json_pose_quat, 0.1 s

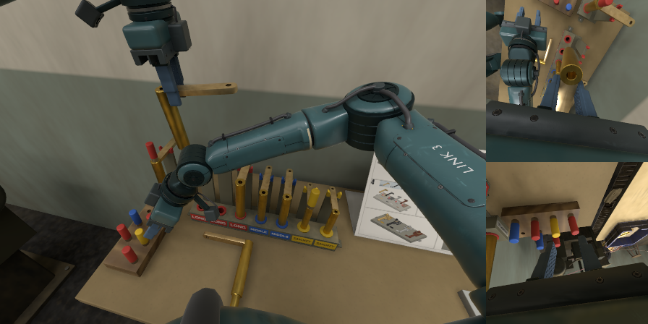R 407 146 165, 4 58 -82, -99 16 6, 37. L 503 49 427, 8 -8 -99, 97 -23 10, 24. Base. Camera 115 -14 571, 76 -12 -64, -16 -99 0
{"right": {"position": [0.407, 0.146, 0.165], "rotation": [0.210, -0.612, 0.731, 0.218], "gripper": 0.037}, "left": {"position": [0.503, 0.049, 0.427], "rotation": [0.055, 0.783, 0.620, 0.007], "gripper": 0.024}, "base": [0.000, 0.000, 0.000]}

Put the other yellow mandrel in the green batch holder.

{"right": {"position": [0.432, 0.192, 0.159], "rotation": [0.190, -0.569, 0.785, 0.153]}, "left": {"position": [0.518, 0.048, 0.444], "rotation": [0.057, 0.741, 0.669, 0.012], "gripper": 0.000}}
